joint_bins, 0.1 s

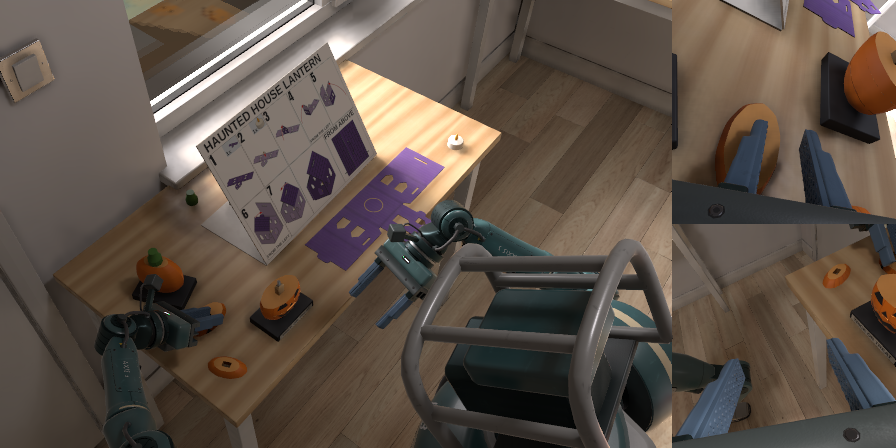R joints 35 39 -30 116 -87 77 -39, 403 -67 147, -1 82 -57, 100 1 -1, 70. L joints 71 31 -87 43 -36 65 -75, 616 156 32, 10 -83 -55, -92 -29 27, 28. Torso joints 309. Base. Camera -96 352 1139, 53 -37 -76, -56 -83 1

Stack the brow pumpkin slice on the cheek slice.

128 128 128 128 128 128 128 162 128 130 128 132 127 124 126 66 128 128 128 128
